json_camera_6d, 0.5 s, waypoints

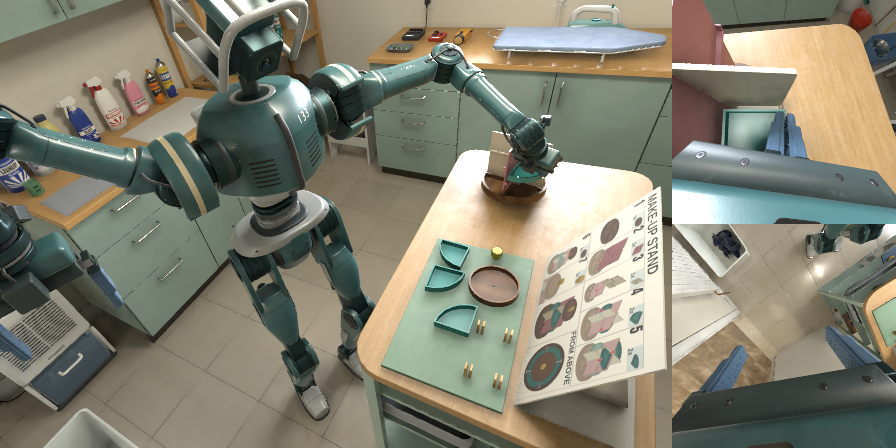R -359 134 529, 14 74 65, 78 -49 39, 110. L 586 -149 1108, 58 33 74, 58 46 -67, 3. Base. Camera 1667, -14 -74 -65
{"right": {"position": [-0.359, 0.134, 0.529], "rotation": [-0.608, -0.456, 0.650, 0.781, -0.492, 0.385], "gripper": 0.110}, "left": {"position": [0.586, -0.149, 1.108], "rotation": [0.565, -0.821, -0.075, 0.584, 0.463, -0.666], "gripper": 0.003}, "base": [0.000, 0.000, 0.000]}

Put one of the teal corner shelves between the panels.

{"right": {"position": [-0.358, 0.134, 0.529], "rotation": [-0.608, -0.456, 0.650, 0.781, -0.492, 0.385], "gripper": 0.110}, "left": {"position": [0.588, -0.151, 1.115], "rotation": [0.555, -0.829, -0.067, 0.586, 0.447, -0.676], "gripper": 0.000}, "base": [0.000, 0.000, 0.000]}
